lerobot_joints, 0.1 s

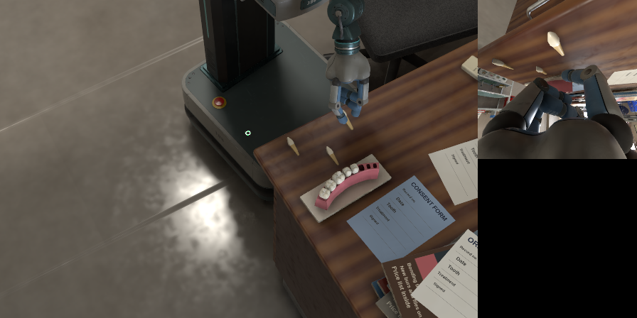R joints 91 -120 33 129 32 -1 13, 462 -141 77, 50 -32 -81, 86 26 43, 0, tips 0 22 128, 24 0 158, 0 -18 96, -24 0 158. Torso joints 576. Base. Camera 1132 -944 1737, -39 27 -88, 62 78 -3
{"j1.pos": 91.0, "j2.pos": -120.2, "j3.pos": 33.1, "j4.pos": 128.7, "j5.pos": 31.6, "j6.pos": -0.7, "j7.pos": 13.5, "grip.pos": 0, "thumb_x.pos": 0.0, "thumb_y.pos": 21.8, "thumb_z.pos": 127.9, "index_x.pos": 24.0, "index_y.pos": 0.0, "index_z.pos": 157.8, "middle_x.pos": 0.0, "middle_y.pos": -18.2, "middle_z.pos": 95.5, "ring_x.pos": -23.9, "ring_y.pos": 0.0, "ring_z.pos": 157.8, "t1.pos": 576.5, "forward.pos": 0.0, "left.pos": 0.0, "turn_left.pos": 0.0}

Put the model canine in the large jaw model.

{"j1.pos": 93.4, "j2.pos": -121.3, "j3.pos": 31.5, "j4.pos": 134.0, "j5.pos": 28.3, "j6.pos": -8.4, "j7.pos": 22.6, "grip.pos": 0, "thumb_x.pos": 0.0, "thumb_y.pos": 28.8, "thumb_z.pos": 120.8, "index_x.pos": 24.1, "index_y.pos": 0.0, "index_z.pos": 157.8, "middle_x.pos": 0.0, "middle_y.pos": -22.8, "middle_z.pos": 96.4, "ring_x.pos": -24.0, "ring_y.pos": 0.0, "ring_z.pos": 157.8, "t1.pos": 576.6, "forward.pos": 0.0, "left.pos": 0.0, "turn_left.pos": 0.0}
